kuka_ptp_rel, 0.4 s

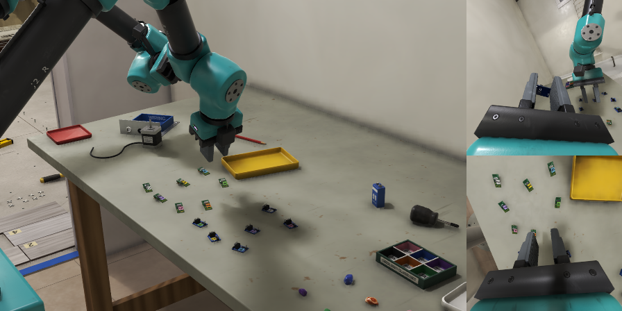R joints -20 45 105 5 21 106, 612 -11 124, 15 42 -90, 99 -6 13, 25. L joints 12 50 81 89 96 8, 672 166 282, 12 -91 39, -74 -35 -58, 25. Camera -104 -1167 660, 51 77 -38, 82 -57 -4

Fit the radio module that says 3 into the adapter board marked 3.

R: PTP_REL {A1 0.59, A2 0.71, A3 8.00, A4 -28.14, A5 0.86, A6 35.38}
L: GRIP(0.0)
